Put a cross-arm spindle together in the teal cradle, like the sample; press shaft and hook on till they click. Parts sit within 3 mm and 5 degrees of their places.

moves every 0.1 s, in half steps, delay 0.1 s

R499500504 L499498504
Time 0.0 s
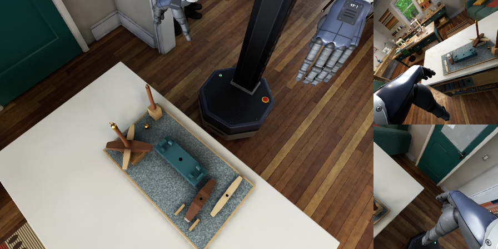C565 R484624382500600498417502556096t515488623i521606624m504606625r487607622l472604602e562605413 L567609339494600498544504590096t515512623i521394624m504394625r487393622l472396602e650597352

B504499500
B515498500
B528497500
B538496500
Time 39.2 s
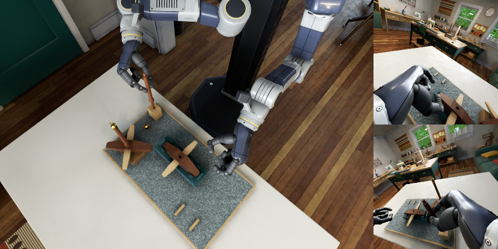C565 R464639343557557441428500430001t515534624i516556625m506544565r490541558l478541552e528618390 L511657291421557480475500597019t517477606i517429608m506457574r490459566l479460560e592665380

hold
R500498502
Rr499502499
R502498500500498500500
R511494484500494500500
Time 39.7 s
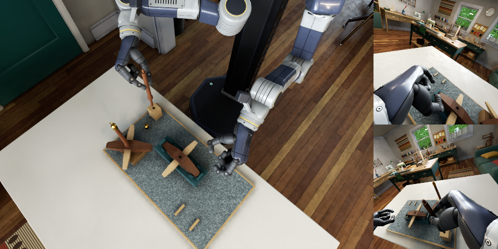C565 R464638343558557442429500430002t515534624i516556625m506545563r490542556l478542551e528618390 L511657291421557480475500597019t517477606i517429608m506457574r490459566l479460560e592665380

R519492463500488500500
R530490441500480500500
R535488425500476500500
R539490418500474500500e482482488
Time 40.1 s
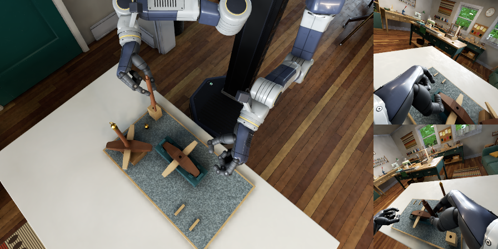C565 R470636333564557449438501422002t515534624i516556625m506545563r490543556l478542551e527616389 L511657291421557480475500597019t517477606i517429608m506457574r490459566l479460560e592665380

R541492414500472498500e476478485
R544496413500472498500e470482486
R543500415498472500500e464484487
R540502420498474500500e458484488
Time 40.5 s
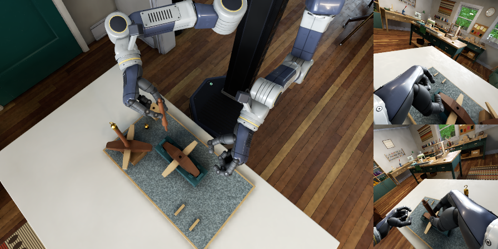C565 R480635314575557465457502410002t515534624i516556625m506545563r490543556l478542551e520612386 L511657291421557480475499597019t517477606i517429608m506457574r490459566l479460560e592665380

R537504428500478500500
R527506444500484500500
R517504465498490500500
R509500483498496500500
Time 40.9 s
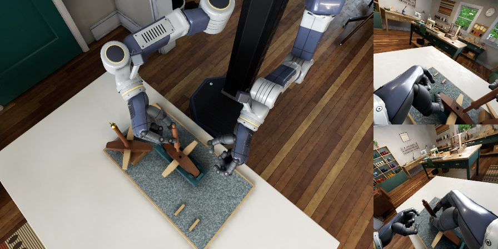C565 R487636299579557478472502404002t515534624i516556625m506545563r490543556l478542551e512610384 L511657291421557480475500597019t517477606i517429608m506457574r490459566l479460560e592665380

hold
hold
R499498504
hold
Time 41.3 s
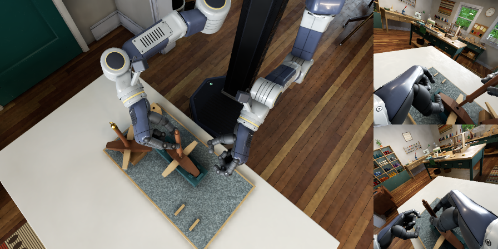C565 R488636298580557479473502404002t515534624i516556625m506545563r490543556l478542551e512609384 L511657291420557480475500597019t517477606i517429608m506457574r490459566l479460560e592665380

hold
hold
R497498504
hold
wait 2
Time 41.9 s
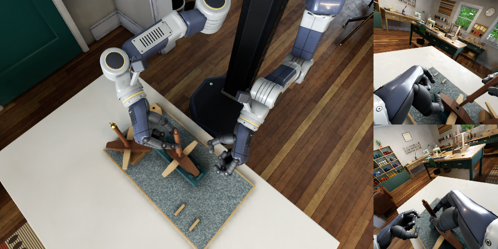C565 R487636298580556479473502404002t515534624i516556625m506545563r490543556l478542551e512609384 L511657291421557480475500597019t517477606i517429608m506457574r490459566l479460560e592665380

R502508502502498500500
R502518502
R499522504502500500500
R499524504
R502530502
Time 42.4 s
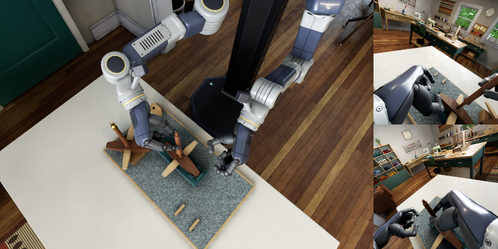C565 R488641298580557480474503404002t515534624i516556625m506545563r490543556l478542551e510611384 L511657291421557480475500597019t517477606i517429608m506457574r490459566l479460560e592665380

R502536502
R499534504
R499530504
R499524504
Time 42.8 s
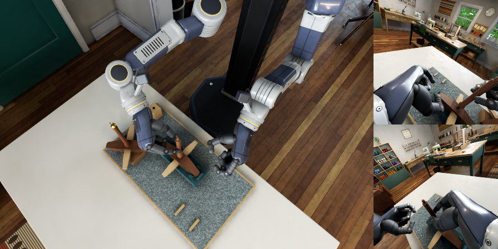C565 R488648298580557480474503404002t515534624i516556625m506545563r490543556l478542551e509615385 L511657291421557480475500597019t517477606i517429608m506457574r490459566l479460560e592665380

R499518504
R501512504t502512496
hold
R502500502
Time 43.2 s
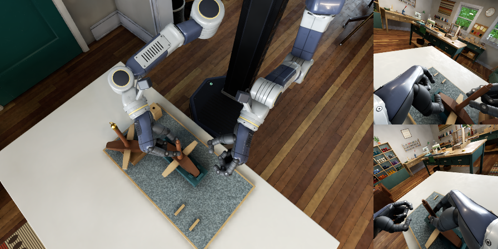C565 R488652298580557480474503404002t516534624i516556625m506545563r490543556l478542551e509616386 L511657291421557480475500597019t517477606i517429608m506457574r490459566l479460560e592665380

hold
Rt501508498i501492498
Rt500503499i500497499
Rt500499500i500501500
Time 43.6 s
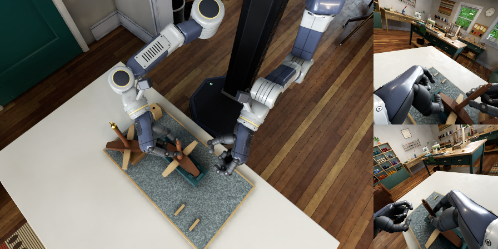C565 R488652298580557480474503404002t516534624i516557626m506545563r490543556l478542551e509616386 L511657291421557480475500597019t517477606i517429608m506457574r490459566l479460560e592665380

Rt500498500i500502500
Rt500497500i500503500
Rt500496500i500504500
Rt500494500i499508500m500499505r500498504l500499504
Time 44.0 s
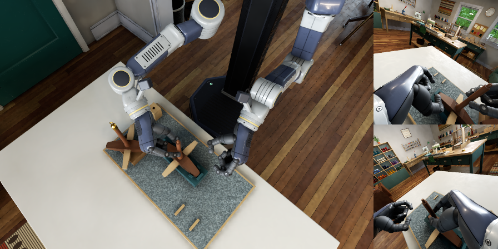C565 R488652298580557480474503404007t516531624i516560626m506545563r490543556l478542551e509616386 L511657291421557480475500597019t517477606i517429608m506457574r490459566l479460560e592665380

Rt500497500m500499504r500499504l500499503
Rm500499508r500498507l501498506
Rt499500500l500499503
R500496502500500502500m500501504r500500504l500500503
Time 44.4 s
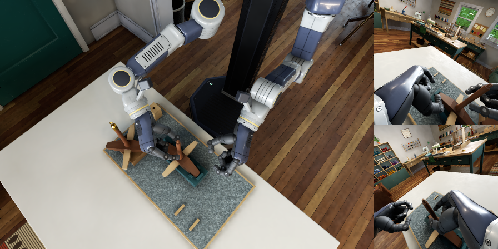C565 R488652298580557480474503404013t516527624i516567626m506543570r490541562l478540556e509616386 L511657291421557480475500597019t517477606i517429608m506457574r490459566l479460560e592665380

R500490502500498508500m500500502r500500502l500500502
R502482502501496515500m500500502r500500502e505484495
R504472503502494523500m500500502r500500502
R504464503502492531500m500500502r500500502l501500501
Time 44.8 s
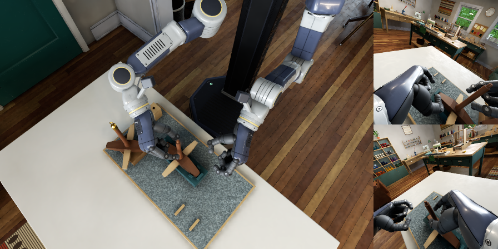C565 R488649298573566483476501403013t515527624i516567626m506543573r490541565l478540558e511614385 L511657291421557480475500597019t517477606i517429608m506457574r490459566l479460560e592665380

R504462503504490533500
R504462501506490534500
R504462501504490533500l500499501
R504464503503492535500
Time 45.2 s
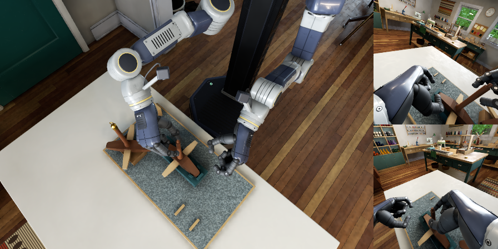C565 R488642298555583490483499401013t515527624i516567626m506543574r490541566l479539559e515611385 L511657291421557480475500597019t517477606i517429608m506457574r490459566l479460560e592665380

R504462503503492535500
R506462501504490533500
R506464501504490533500
R506466501504490533500
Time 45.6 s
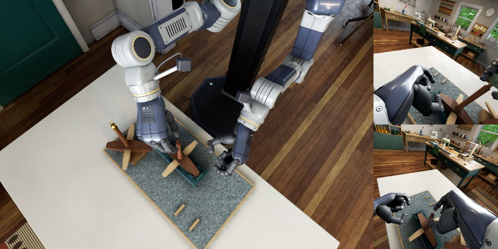C565 R488634298531595495491498400013t515527624i516567626m506543574r490541566l478539560e518608384 L511657291420557480475500597019t517477606i517429608m506457574r490459566l479460560e592665380

R507470497504490533500
R506476491504492533500
R507488485502492529500
R508498481502494523500e498488498
